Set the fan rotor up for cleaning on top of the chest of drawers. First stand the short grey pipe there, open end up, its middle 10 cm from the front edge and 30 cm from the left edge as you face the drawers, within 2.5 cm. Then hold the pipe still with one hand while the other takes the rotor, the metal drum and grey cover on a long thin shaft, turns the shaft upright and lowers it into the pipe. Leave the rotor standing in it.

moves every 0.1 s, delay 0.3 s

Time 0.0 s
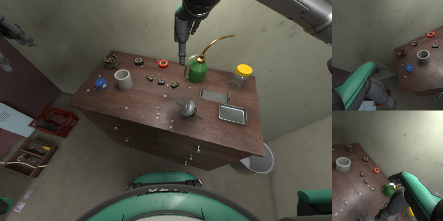C558 R511557340501600500496500600096t515488623i521606624m504606625r487607622l472604602e592534296 L398555330500600499504499400096t515512623i521394624m504394625r487393622l472396602e380560244

hold
L505503504501499498500
L513509510501497495500
L523518517502495490500
L531524524503494487500
L537529528504493485500
L538529529504492484500
L539530529504492484500
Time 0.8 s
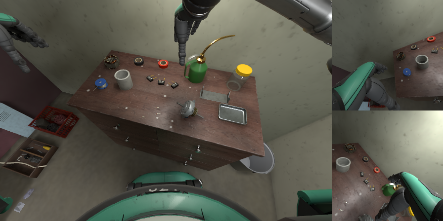C558 R511557341501600500496500600096t515488623i521606624m504606625r487607622l472604602e592534296 L405560335509600501509501400096t515512623i521394624m504394625r487393622l472396602e382563246

L539530529504492484500
L539532529504492484500
L538533528505492484500
L536535526505492484500
L533537523504492484500
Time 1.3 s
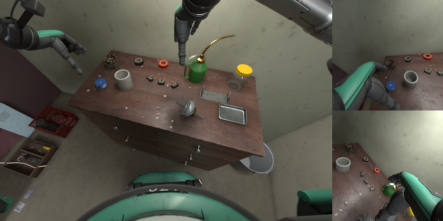C558 R511557341501600500496500600096t515488623i521606624m504606625r487607622l472604602e591534296 L425575350535593511523502403096t515512623i521394624m504394625r487393622l472396602e393576252

L525535517503493486500
L515530509503494489500
L507520503502496493500
R500499499 L502509500
hold
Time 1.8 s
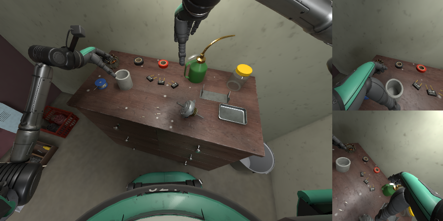C558 R511557340501600500496500600096t515488623i521606624m504606625r487607622l472604602e591534296 L442592362556580522536500407096t515512623i521394624m504394625r487393622l472396602e407588252

hold
L500502500501500499500m500501500r500501500
L501511502502500496500t500496501i500505501m500505500r500505500l500503502
L503522504504500491500r500505500
L505528504505500488500t500496501m500504500r500504500l500503502
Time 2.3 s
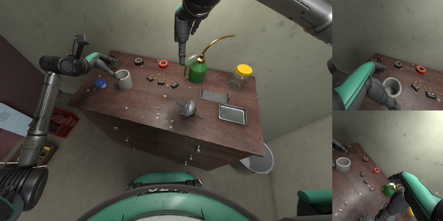C558 R511557340501600500496500600096t515488623i521606624m504606625r487607622l472604602e591534296 L443596363559577524538500408096t515512623i521394624m504394625r487393622l472396602e410591250

L506530503505499487500
L506524503504499489500
L505517502504500492500
L503509501
hold
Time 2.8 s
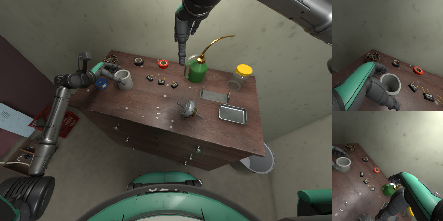C558 R511557340501600500496500600096t515488623i521606624m504606625r487607622l472604602e592534296 L446607365571563530539499408093t515507624i521399625m504399625r488399622l472399604e414594245

hold
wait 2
L500500501t500497500i500503500m500503500r500503500l500502501
L501502501t500491500i500509500m500508500r500508500l500506503
L501502501t500488500i500512500m500512500r500512500l501509504
Lt500489500i500512500m500512500r500512500l501509504
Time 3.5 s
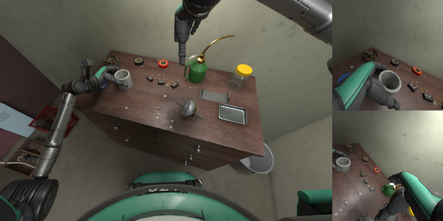C558 R511557340501600500496500600096t515488623i521606624m504606625r487607622l472604602e592534296 L447610366574559531538500408092t515507624i521400625m504399625r488399622l472399604e416596244

Lt500489500i500512500m500512500r500512500l500511502
Lt499500500i500506500m500504500r500507500l500509501
L500499500t500488500i500503500m500501500r500502500l500503500
Lt501474498i500507500m500503499r500502500
Lt502465495i500512499m500506499r500503500
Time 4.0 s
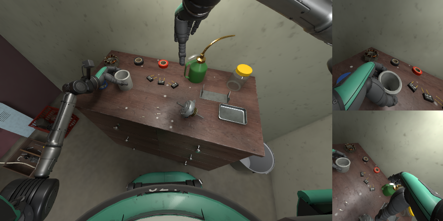C558 R511557340501600500496500600096t515488623i521606624m504606625r487607622l472604602e592534296 L447611366574559531538500408066t515496624i521415625m504413626r488416622l473415610e416596244

Lt502469496i499515499m500508499
R500501499 L500498499t501469495i499518498m500512498l500502500
R500508496500502497500 L501490496
R500516492499504494500 L503482492
R499526487499506491500 L509480481
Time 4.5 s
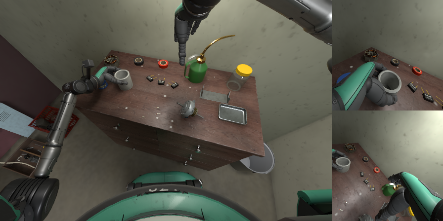C558 R511557340501600500496500600096t515488623i521606624m504606625r487607622l472604602e592534296 L447611366574559531538500408064t516492624i521414625m504412625r487415622l473415609e416596244

R499534483499507489500e487505506 L514485470
R498540480499508487500e484497508 L518493463500500499500
R499541479498509487500e480486510 L518498461
R500543480498509486500e477481511 L517506464
R502543482498509486500e474482510 L515511469500500500500
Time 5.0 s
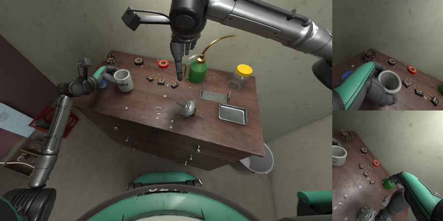C558 R512569335514599498505501600096t515488623i521606624m504606625r487607622l472604602e588536298 L451604357574559531539500408064t516492624i520414625m504412625r487415622l473417609e416597238

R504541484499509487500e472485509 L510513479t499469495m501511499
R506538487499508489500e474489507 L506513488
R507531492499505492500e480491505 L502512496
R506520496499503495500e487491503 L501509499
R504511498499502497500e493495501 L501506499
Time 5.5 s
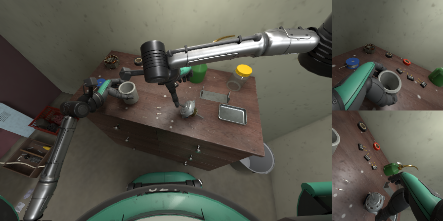C558 R513590325536593492521500598096t515488623i521606624m504606625r487607622l472604602e576529303 L459608342574559532539500408064t515492624i520414625m504412625r487415622l473417609e419599222

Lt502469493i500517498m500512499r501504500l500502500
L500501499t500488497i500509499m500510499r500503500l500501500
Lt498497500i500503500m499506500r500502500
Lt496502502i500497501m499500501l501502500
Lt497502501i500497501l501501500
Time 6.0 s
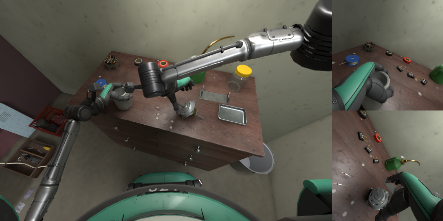C558 R516598324542590489526500597096t515488623i521606624m504606625r487607622l472604602e569526304 L459612342574559532539501408026t518469621i521432624m505425624r487418622l472416609e420599221

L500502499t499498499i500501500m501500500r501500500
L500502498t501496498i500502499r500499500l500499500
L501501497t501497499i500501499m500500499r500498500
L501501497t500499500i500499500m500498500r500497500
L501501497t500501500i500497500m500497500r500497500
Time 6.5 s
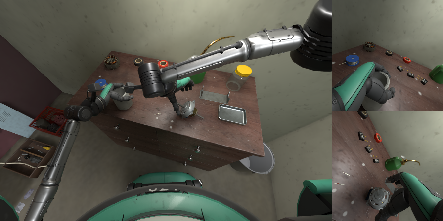C558 R516598324542590489525500597096t515488623i521606624m504606625r487607622l472604602e569526304 L459612341574559532539501408030t518474623i521432624m505426625r487419622l472416609e420599220

L501501497t499506501i500492501m500494500r500494500l499490498
L502500497t497517502i500483501m499487500r500490500l500491499
L502500497t497526501i500481501m498480500r500483500l501490497
L501499497t497525501i500483501m499479500r501484499l501491496
L499499497t499518500i500485500m500486500r500488499l500491495
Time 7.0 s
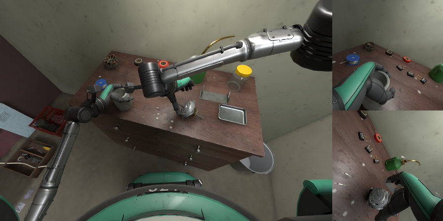C558 R516598324542590489525500597096t515488623i521606624m504606625r487607622l472604602e570526304 L460612340574559531538501408038t518477623i521426624m505421624r487412622l471409608e420599219

L491498495t500508500i500490500m500496500r500495500
L483498492r500500501l500499499
L478498490r500504501l499499500
L480499491r500505500l499500500
L487499495r500504500
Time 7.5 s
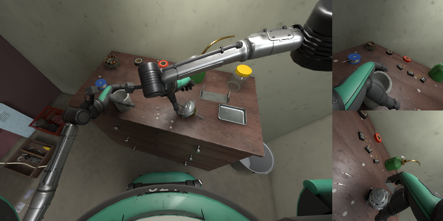C558 R516598324542590489525500597096t515488623i521606624m504606625r487607622l472604602e569526304 L458611338575559531539500408092t515507624i521400625m504399625r487392621l473399604e419598217

L495499498
Lr500501500
hold
L500500500t500497500i500503500m500504501r500502500l500498499
L499501499t500491500i500508500m500510501r500507500l500502501
L499502499t499488500i500511500m500513500r500511500l500506503
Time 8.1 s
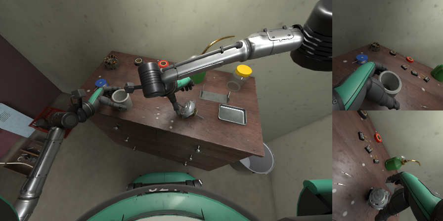C558 R516598324542590489525500597096t515488623i521606624m504606625r487607622l472604602e570526304 L451611335575559531539500408092t515507624i521400625m504399625r488399622l472399604e413595213

Lt499488500i500511500m500512500r500511500
Lt500488500i500511500m500512500r500511500l501506503
L500500499t500501500i500511500m500499500r500512500l501508503
Lt500488500i500502500m500502499r500504500l500510502
Lt501475498i500506500m500504499l500507501
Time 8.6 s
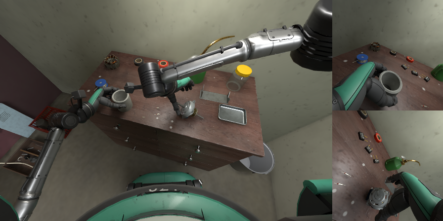C558 R516598324542590489525500597096t515488623i521606624m504606625r487607622l472604602e570526304 L451611335575559531539500408068t515495624i521412626m504412625r488410622l472404606e413595213

Lt502464495i500511499m500508499r500500499l499502499
Lt501468495i499514499m500509499r500505499
Lt501469495i499517499m500512499l499500498
L500498501
L503492503l500501500
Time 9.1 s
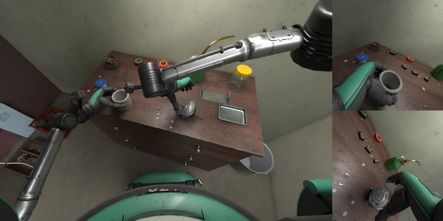C558 R516598324542590489525500597096t515488623i521606624m504606625r487607622l472604602e569526304 L451612334575559531539500408064t516492624i521413626m504412625r487415621l473416610e413595213

Re498493500 L508487506t500469495
R501500500 L516490512
Re497490500 L521499516
R501501500 L517506513
L510509507
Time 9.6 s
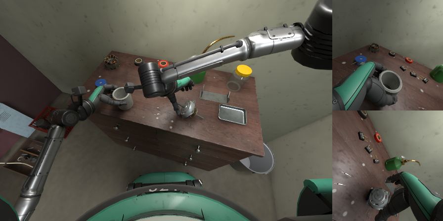C558 R516598324542590489525500597096t515488623i521606624m504606625r487607622l472604602e569525304 L453608336575559531539500408064t516492625i520413626m503412625r487416621l472417609e414596214

L504509503
R500500499 L501509501
hold
Lt499469495r501505500
hold
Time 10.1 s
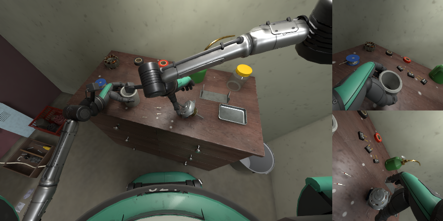C558 R516598324542590489525500597096t515488623i521606624m504606625r487607622l472604602e569523304 L459611341575559531539500408064t516492625i521414626m503412625r487416621l472417609e419599220

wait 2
R502506500t500502501i500498501m500497500r500497500l500498501 L500504499t498476497i500512499m500508499r500504500
R505513500t500505501i500495501m500495500r500495500l500497502 Lt499492500i500504500m500503500r500501500
R508519500500499501500t500504501m500495500 Lt500501500i500499500m500499500r500499500l500499500
R509520500t500505501m500499500r500498500l500498501 L500504500499500499500t500501500m500499500l500498500
R508518499t500501500m500499500 L500504499501500494500t499501500i499498500m500498500r500498500l500498500
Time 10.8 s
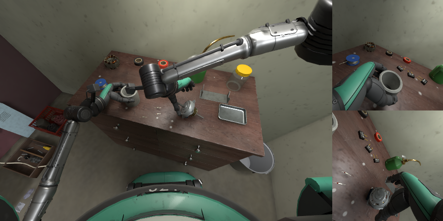C558 R517600324542590489525500597096t515489623i521604625m504605625r488605622l472603603e569523304 L459612341575558532539501408065t516493624i521414625m504412625r488417621l472417609e419599220

R507515499 L499503498504501488500t499501500i499498500m500498500r500497500l500497500
R505511499e501502500 L498503498506501484500t499506500i500494500m500495500r500492500l500493499
R504508499t500499500 L498501499507500485500t499509500i500491500m500492500r500488500l500488497
R502505499 L498501499504499490500t499507500i500494500m500495500r500491500l500491497
Lt499502500
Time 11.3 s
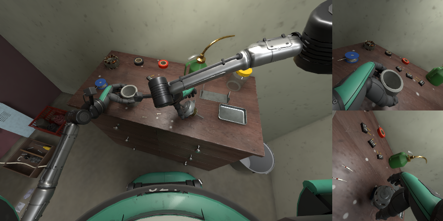C558 R521609323541590489525500597092t515493624i521601625m504601625r488602622l472600604e571528304 L459612341581549533538500407071t516496624i521411626m504410625r488413621l472413609e418598218

R501500500
hold
Rt500503500i500497500m500497500r500497500l500502499 Lt500498500i500502500m500503500r500503500
R501501499t500509500i500491500m500492500r500492500l500498501 Lt500492500i500508500m500508500r500509500l500505502
R501503499t500512500i500488500m500488500r500488500l500494503 Lt500489500i500511500m500512500r500512500l500508503
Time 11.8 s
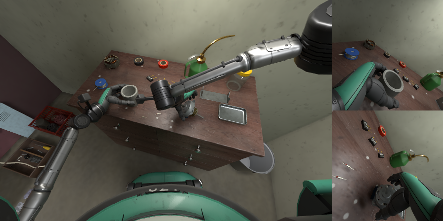C558 R521611323541590489525500597093t515493624i521601625m504601625r488602622l472600604e571528304 L459612340586538536539500408085t515503624i521403626m504404625r488403621l472402606e414596217

R501503499t500511500i500488500m500488500r500488500 Lt500489500i500511500m500512500r500512500l500507503
Rt500512500i500488500m500488500r500488500l501494503 Lt500489500i500511500m500512500r500511500l500509502
Rt499500500i500493500m500501500r500488500l501492503 Lt500495500i500501500m500501500r500502500l500506501
Rt500512500i500496500m500499500r500497500l500490502 Lt501481499i500504500m500501499r500501500
Rt501526498i500492500m500496499r500499500l500493501 Lt501468497i500509500m500504499
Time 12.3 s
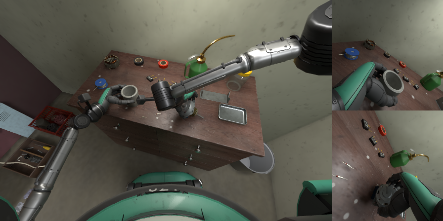C558 R522612323541590489524500597068t515505624i521587625m504589625r488588622l472596607e571528304 L459612340586538536539500408066t515496624i521414626m504414626r488416622l472410609e414596217

Rt501536495i500487499m500492499l500498499 Lt501468496i500513499m500508499r500503500
Rt501532496i499485499r500497500 Lt500469495i500517498m500511498l500502500
Rt500532495i499483499m501490499l500506498 Lm500512498
R500498500
R500490500501500502500
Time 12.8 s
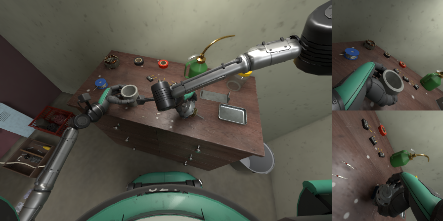C558 R522612323541590489524500597065t516507624i521586625m504588625r488584622l473583611e571528304 L459612341586538536539500408064t516492625i521413626m504413626r487415622l472415610e414596217

R499480501501500504500i500482498m500489499l499504499
R491468503502500509500
R481459506503500513500e512482495
R470457508504499516500e507483496
R463460511505499518500e501488498
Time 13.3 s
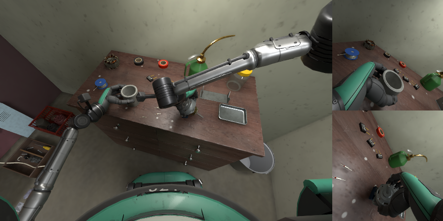C558 R521607323538592490525500597064t516508624i521586625m504589625r488585622l473587610e574527303 L459612340585538536539500408064t516493624i521414625m504413625r487416622l472417610e414596217

R458464513505499519500e496493500
R456468513505500519500e495494501
R456471513505500520500e491498502
R457476513505499520500t499531495m501489499r500496499e493500502
R458483512504499520500e493505503
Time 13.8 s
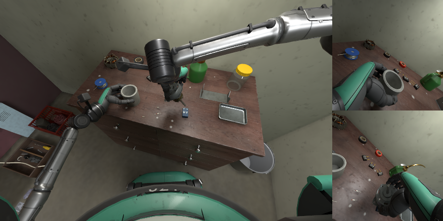C559 R503588328508600498523500597064t516508624i521586625m503588625r488585622l472589609e577520302 L459612340585538536539500408064t516493624i521414625m504413625r487416622l472417610e414596217

R459485513505499520500
R460491512505500519500
R461494511505500519500
R462497511505499519500
R465499510505499519500e490515503
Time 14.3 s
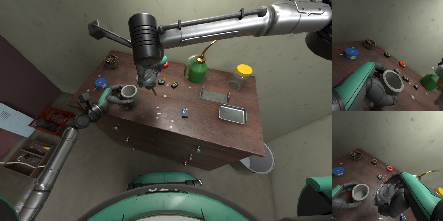C558 R480578335474596506522500598064t515508624i521586625m504589625r488585621l472589609e572521303 L459612340585538536539500408064t516493624i521414625m504413625r487416622l472417610e414596217

R472500508504500515500e492512502
R481500506503500511500e493509501
R490499503
Lt499469496i499516499m501511499r501505499
hold
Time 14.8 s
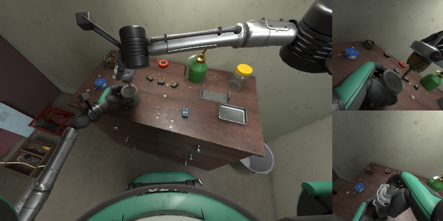C559 R462576341447584512522499598064t514508624i521586625m504589625r488585621l472589609e567528305 L459612340585538536539500408064t516493624i521414625m504413625r487416622l472417610e415596216

hold
R499510501
R498522502t502531495
R497532502499500499500
R498532502e494514500
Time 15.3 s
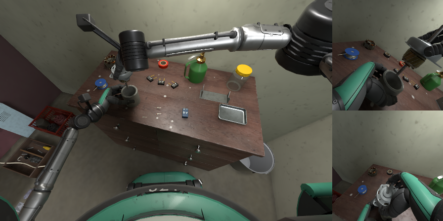C558 R460577341444582513521499598064t514508624i521586625m504589625r488585621l472589609e566529305 L459612341586538536539500408064t515493625i521415625m504414625r488416621l472417610e414596217

R499529500e494512500
R500525500e496511500
R500518499
R500512500
R501513499
